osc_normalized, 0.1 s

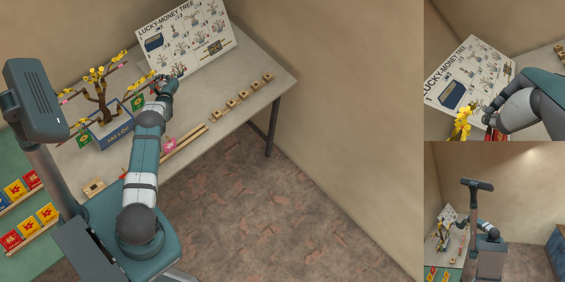R 544 607 212, 1 92 -38, 98 -9 -18, 0, tips 15 39 124, 17 52 125, 7 45 63. Base. Camera -144 -592 2172, 30 38 -88, 78 -63 -1

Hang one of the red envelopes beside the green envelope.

[-0.052, 0.005, -0.007, -0.010, 0.000, 0.020, 1.00, 0.000, 0.000, 0.000, 0.000, 0.000, 0.000, 0.000, 0.000, 0.000, 0.000, 0.000, 0.000]
